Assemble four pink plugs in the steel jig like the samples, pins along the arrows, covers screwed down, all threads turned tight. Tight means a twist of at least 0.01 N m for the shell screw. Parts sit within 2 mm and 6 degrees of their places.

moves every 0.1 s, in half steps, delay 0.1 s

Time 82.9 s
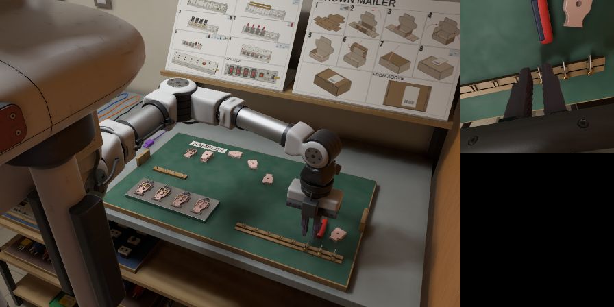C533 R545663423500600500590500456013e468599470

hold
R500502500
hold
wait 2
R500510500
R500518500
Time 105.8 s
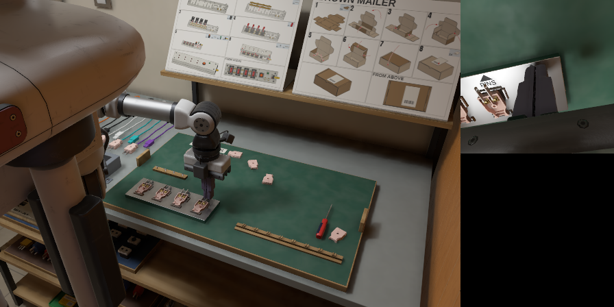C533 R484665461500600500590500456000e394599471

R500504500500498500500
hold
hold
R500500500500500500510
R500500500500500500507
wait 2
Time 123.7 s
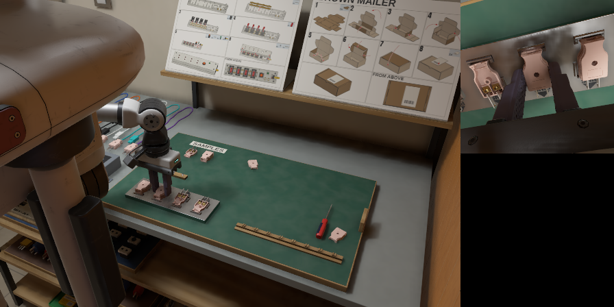C533 R452666467500600500410500544028e364595449

R500506500
R500502500
R500500500500500500510
R500500500500500500508
hold
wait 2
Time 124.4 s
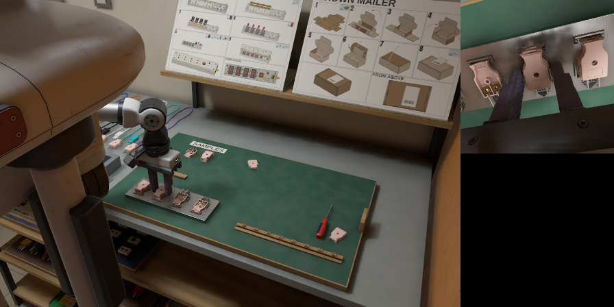C533 R452666467500600500410500544037e364595449

hold
R500500500502500499500
R501496502507500496500
R502492504511500494500
hold
R501496502504500498500
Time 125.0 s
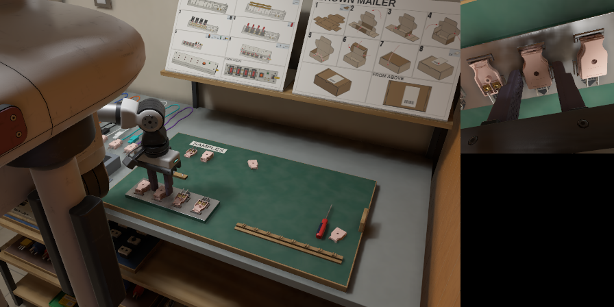C533 R452665468502600504410500544036e363595448

R500500500
R500500500500500500482
hold
hold
hold
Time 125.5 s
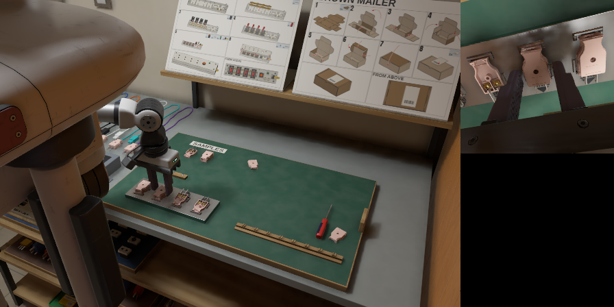C533 R452665468503600505410500544036e362595447

hold
hold
R500498500
R500494500
R498490501498500501500
R497486499491500505500
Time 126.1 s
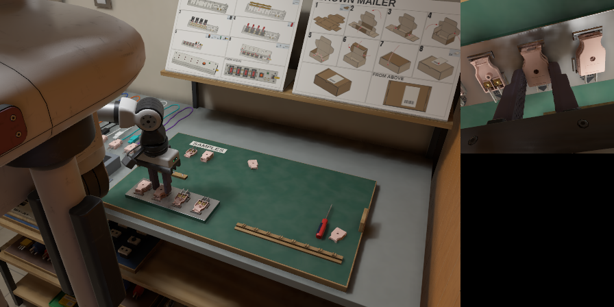C533 R452664468503600505410500544028e362594447

R498488496489500506500
hold
hold
hold
R501506502
R501512502
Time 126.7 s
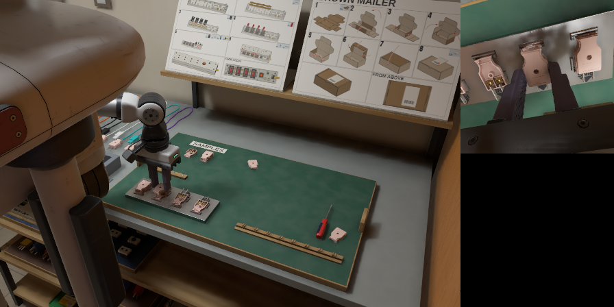C533 R452662467500600500410500544028e364593449

R499514503
R501512502
R503508501
R505506497
R502506499
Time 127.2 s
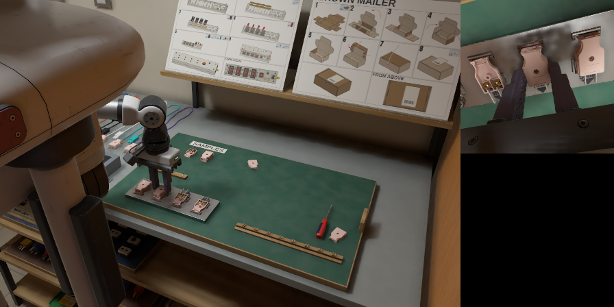C533 R452664468500600501410500544028e364594449

hold
R498506501
R498510501
R500516500
R500520500
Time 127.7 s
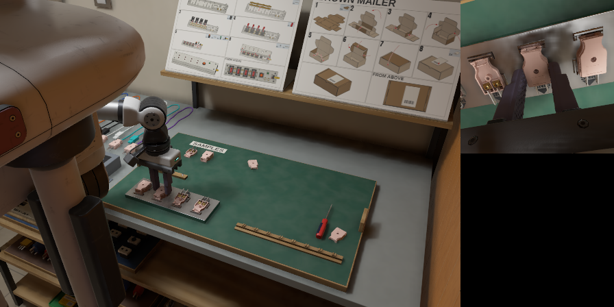C533 R452665468500600500410500544028e364594449

hold
hold
hold
R498508501
R498502501498500501512
hold
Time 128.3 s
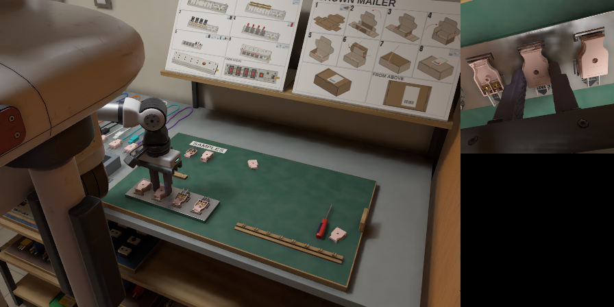C533 R452666468500600501410500544028e364595449

R499502498
hold
R500500500
hold
R500498500
R500490500
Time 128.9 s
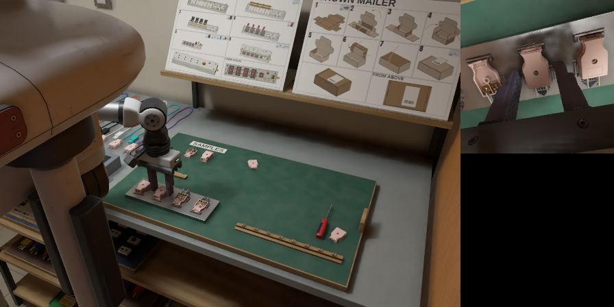C533 R452666468500600500410500544040e364594449

R501482502
R507482505500508500500
R517486511502520499500
R533488521500538500500
R548490531500556500500
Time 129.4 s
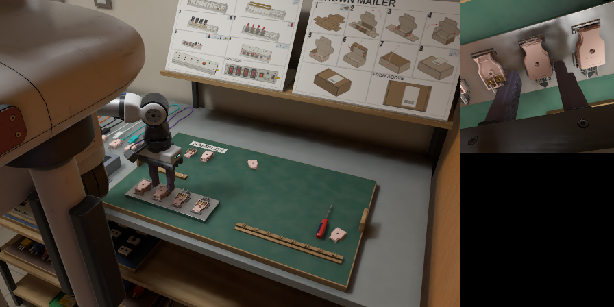C533 R454663469500600500413500549040e366593451

R570490543500580500500
R584492553502596499500
R594494559502608499500e589512562
R597498560502614499500
R599500561500616500500
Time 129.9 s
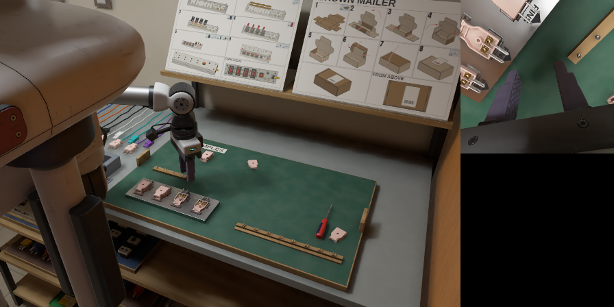C533 R471660480500600500465500594040e382593464

R600502563502616499500
R600504563501616497500
R600506563501616497500
R598506562502614499500
R593508558502608499500
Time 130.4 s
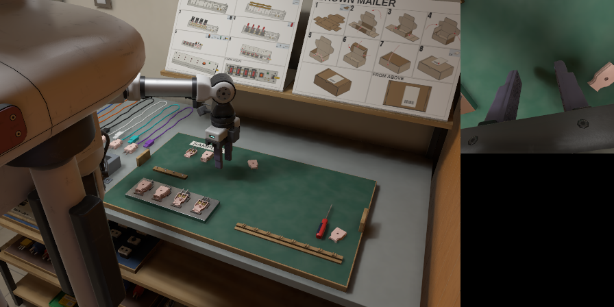C533 R496661495500600499560500580040e408595475

R578510550502592499500
R561510540502574499500
R542510528504550498500
R527510517502532499500
R512506510
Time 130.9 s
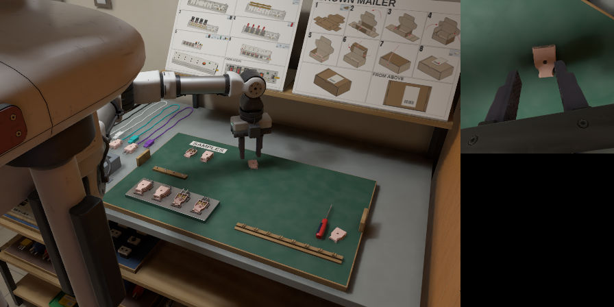C533 R514663506500600500598500519040e429597478

hold
R498500501502500499500
R500500500
hold
R502506499
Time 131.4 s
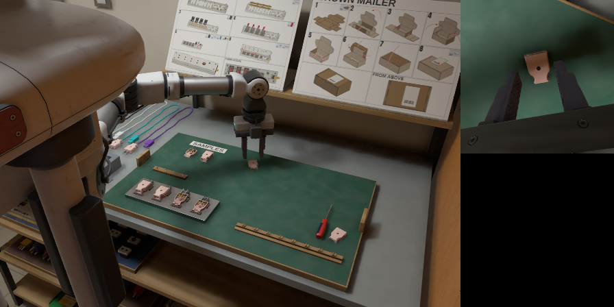C533 R515664508500600500599500513040e430598478

R499516498500502500500
R499524498500504500500
R499526498
R502522499
R500518500
